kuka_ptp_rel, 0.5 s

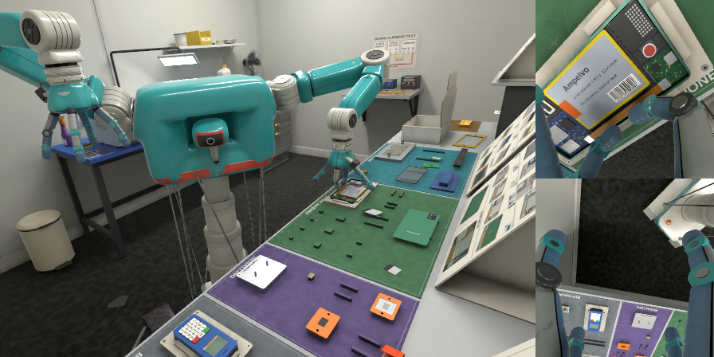R joints 145 80 -123 114 -52 83 136, 370 -297 289, 1 0 -100, 0 100 0, 126, tips 0 -73 123, 72 0 123, 0 72 123, -72 0 123. L joints 76 94 -93 140 -99 65 10, 292 353 25, 1 0 -100, 60 -80 0, 14, tips 0 14 112, 96 0 109, 0 -14 111, -93 0 111. Torso joints 422. Base. Camera 1071 -145 447, -88 29 -39, 34 94 -7

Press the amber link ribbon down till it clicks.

R: PTP_REL {A1 -0.07, A2 -0.13, A3 0.01, A4 -0.11, A5 0.03, A6 -0.03, A7 -0.03}
L: PTP_REL {A1 -2.29, A2 -1.49, A3 -0.79, A4 -0.77, A5 -3.25, A6 -1.37, A7 -1.63}
L: GRIP(13.7)
